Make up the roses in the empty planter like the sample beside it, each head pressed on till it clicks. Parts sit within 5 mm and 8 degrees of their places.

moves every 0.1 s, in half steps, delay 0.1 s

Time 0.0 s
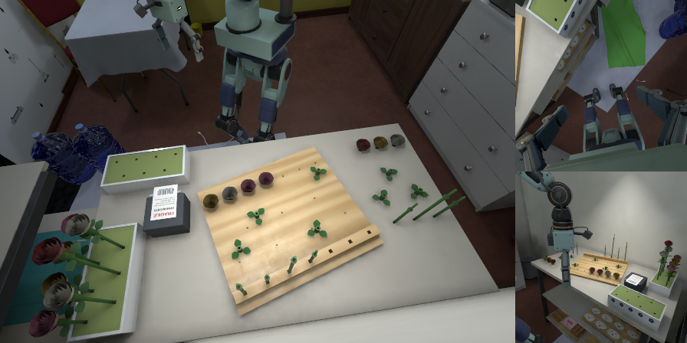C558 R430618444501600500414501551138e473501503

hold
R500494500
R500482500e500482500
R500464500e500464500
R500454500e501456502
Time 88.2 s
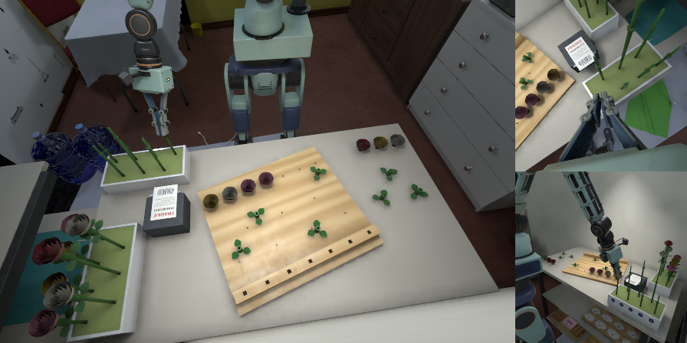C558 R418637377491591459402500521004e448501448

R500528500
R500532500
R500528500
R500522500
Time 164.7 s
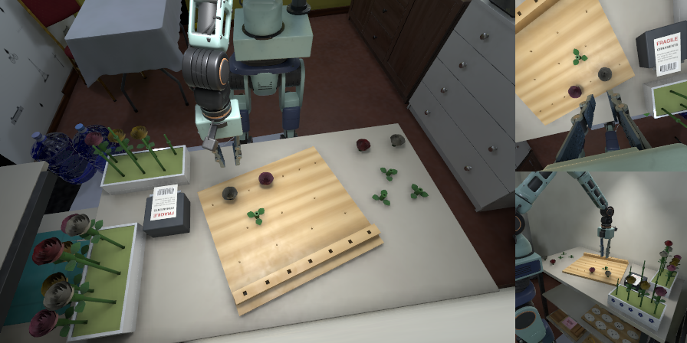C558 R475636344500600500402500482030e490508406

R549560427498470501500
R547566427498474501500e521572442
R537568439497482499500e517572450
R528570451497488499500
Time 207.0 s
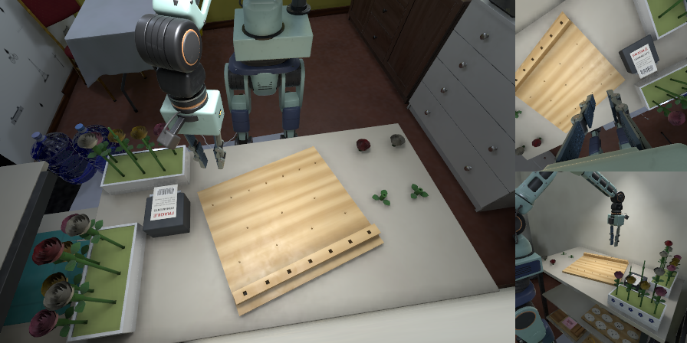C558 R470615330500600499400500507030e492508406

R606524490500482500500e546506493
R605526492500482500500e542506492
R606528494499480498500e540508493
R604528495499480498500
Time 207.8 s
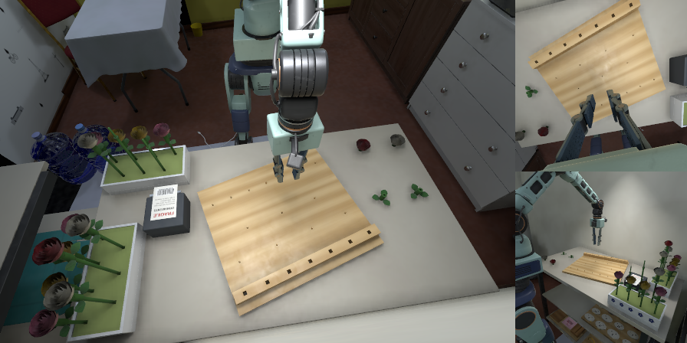C558 R515627328500600500402500478030e511512403

R604534503499482498500
R602534504499480498500
R604536507500480500500
R602536508500482500500
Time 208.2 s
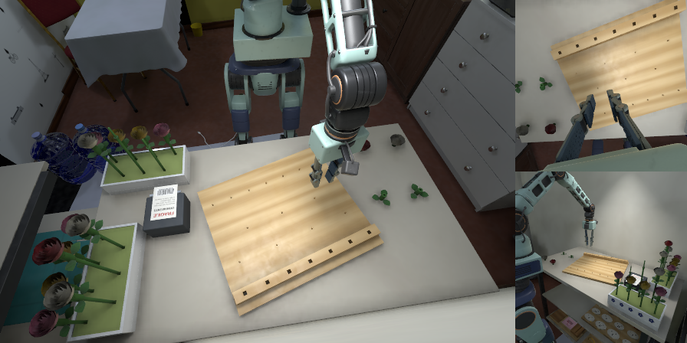C558 R538634329500600500407500464030e520517401

R602538510499482498500
R601540512499482498500
R599540513500482500500
R599542513500482500500
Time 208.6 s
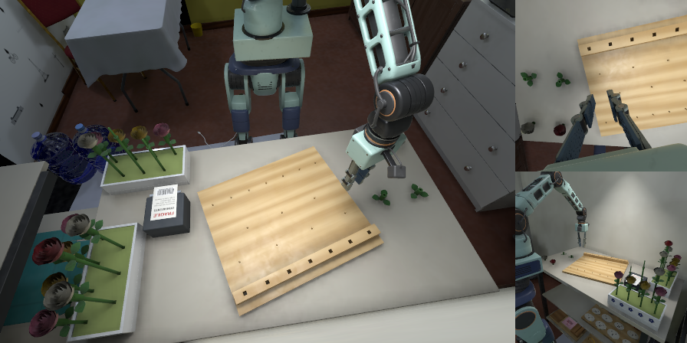C558 R563644332500600500413500450030e534527399

R596544514499486498500
R594548517499490498500
R590550516499492498500
R584556516499494498500
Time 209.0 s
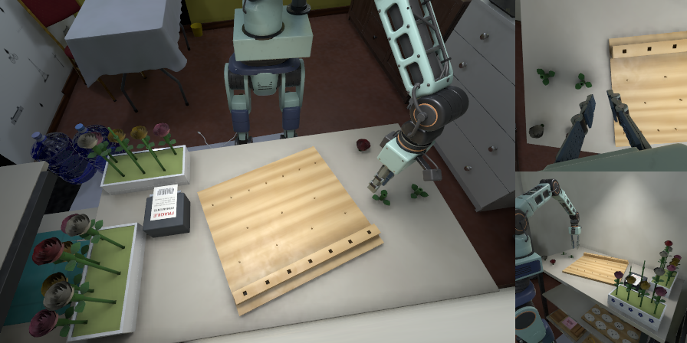C558 R581653335500600501418500443030e542536398

R566558514499496498500
R539554508
R516544503
R502526499
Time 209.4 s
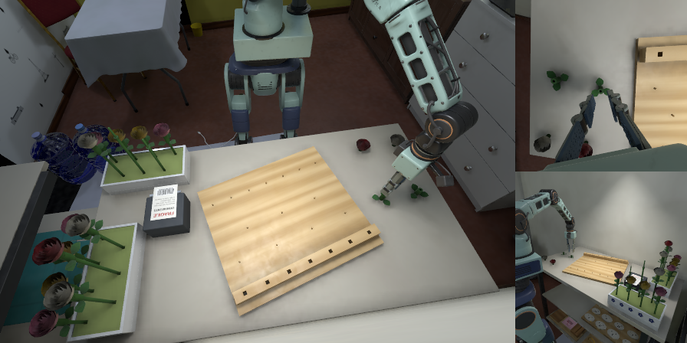C558 R594666337500600501419501441030e550551398

hold
hold
R500498500
R500502500
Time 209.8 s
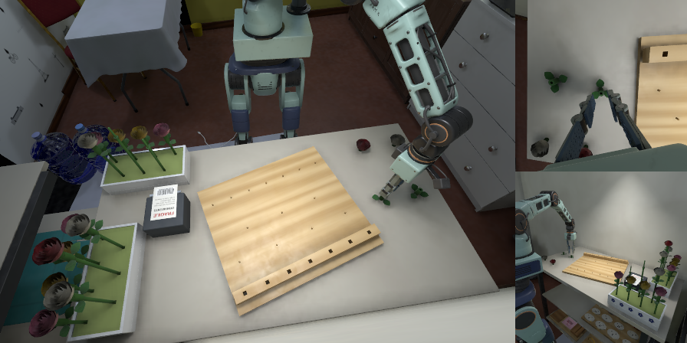C558 R593667337501600501419501441030e550551397

R500514500
R500528500
R500534500
R500532500
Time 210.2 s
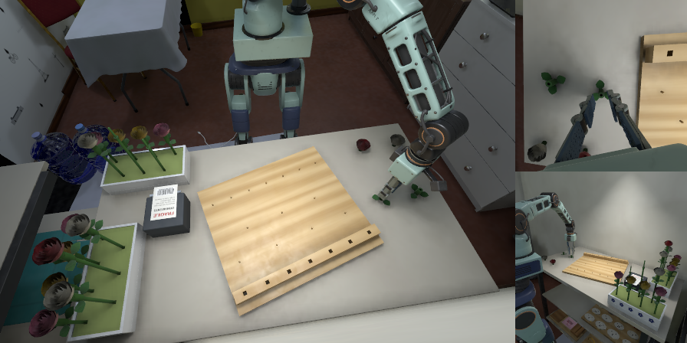C558 R594672337501600501419501441030e551555397

R500524500
R500516500
hold
hold
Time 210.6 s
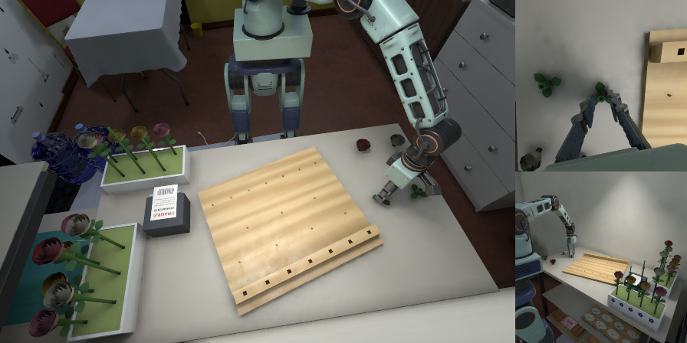C558 R594676337501600501419501441030e551558396

hold
hold
R500500500500500500482
hold
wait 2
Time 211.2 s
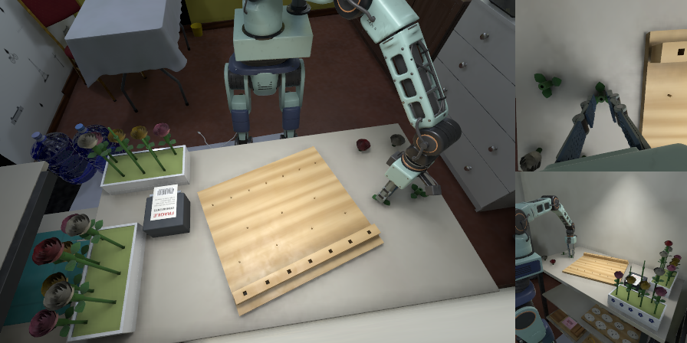C558 R594676337501600501419501441021e551557396

R500496500
R494476500
R484452501
R455440505500504500500
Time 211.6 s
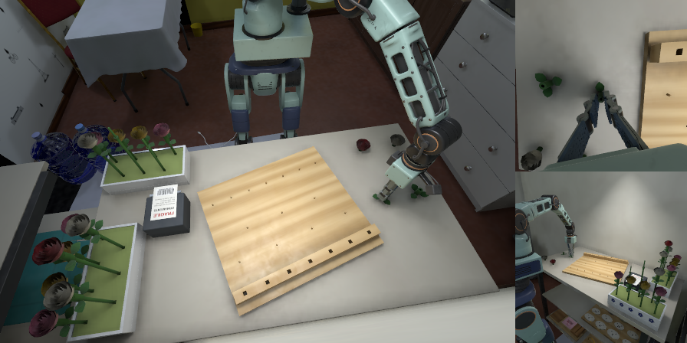C558 R593674337501600501419501441014e550555396

R425442510500506500500
R406446510500510500500
R401452512503516501500e458424512
R399458513503520501500
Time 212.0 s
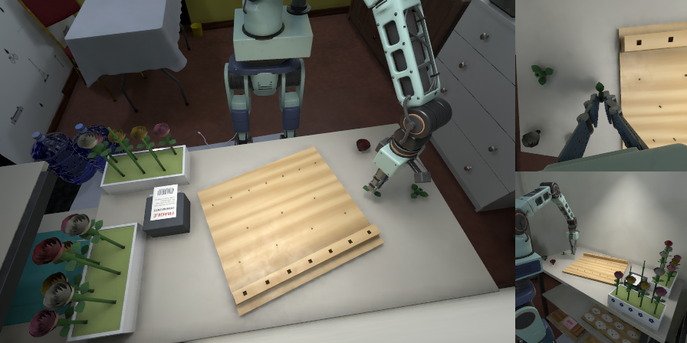C558 R579661339501600499417501445013e543537398

R397462513501524502500
R399464513501526502500
R396462512503526501500
R396464512503526501500
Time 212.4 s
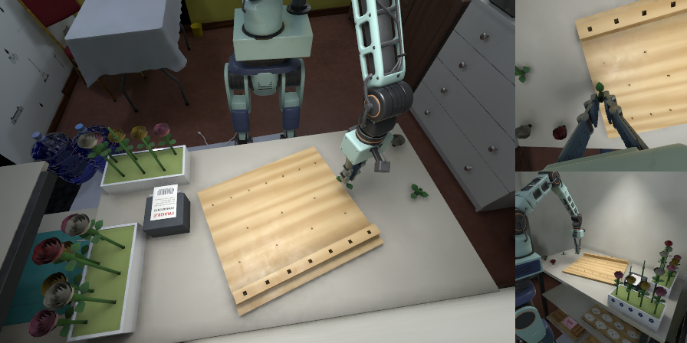C558 R556652342501600499408501461013e533523401

R396464512501528502500
R395464514500528500500
R395464514500528500500
R394464512501528502500
